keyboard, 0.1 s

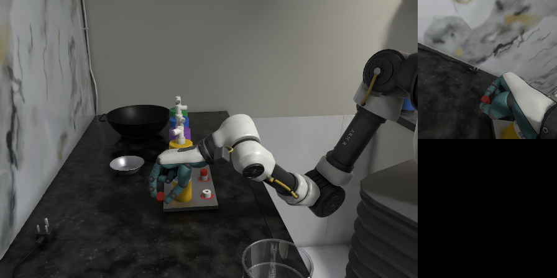R -106 404 670, -38 92 -7, -91 -36 19, 7, tips 16 32 124, 15 62 125, 7 45 64, -10 42 58, -22 41 52. Base. Camera 503, 0 37 93, 100 0 0

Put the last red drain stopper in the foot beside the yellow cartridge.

> d21 f1 w12 k4 e5 j3 x7
